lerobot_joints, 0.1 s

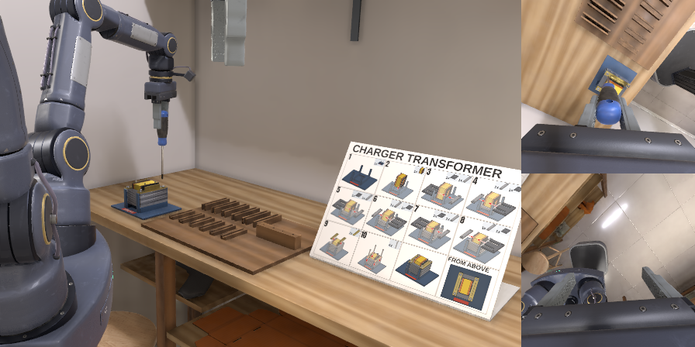R joints -92 14 -98 69 -6 111 -9, 346 -279 481, 0 0 -100, 0 -100 0, 110. L joints 54 11 2 75 -14 78 -79, 282 609 261, -3 1 -100, -47 -88 0, 31. Torso joints 526. Base. Camera 260 -889 493, 20 95 -25, 98 -20 3
{"right_j1.pos": -92.3, "right_j2.pos": 14.1, "right_j3.pos": -98.4, "right_j4.pos": 68.8, "right_j5.pos": -6.4, "right_j6.pos": 111.0, "right_j7.pos": -8.5, "right_grip.pos": 100, "left_j1.pos": 54.2, "left_j2.pos": 11.1, "left_j3.pos": 1.5, "left_j4.pos": 75.2, "left_j5.pos": -14.3, "left_j6.pos": 78.0, "left_j7.pos": -79.3, "left_grip.pos": 28, "t1.pos": 526.1, "forward.pos": 0.0, "left.pos": 0.0, "turn_left.pos": 0.0}

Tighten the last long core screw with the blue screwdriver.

{"right_j1.pos": -92.3, "right_j2.pos": 14.1, "right_j3.pos": -98.5, "right_j4.pos": 68.9, "right_j5.pos": -6.4, "right_j6.pos": 111.0, "right_j7.pos": -8.5, "right_grip.pos": 100, "left_j1.pos": 51.8, "left_j2.pos": 10.5, "left_j3.pos": -1.8, "left_j4.pos": 76.0, "left_j5.pos": -13.1, "left_j6.pos": 78.4, "left_j7.pos": -52.2, "left_grip.pos": 20, "t1.pos": 526.2, "forward.pos": 0.0, "left.pos": 0.0, "turn_left.pos": 0.0}
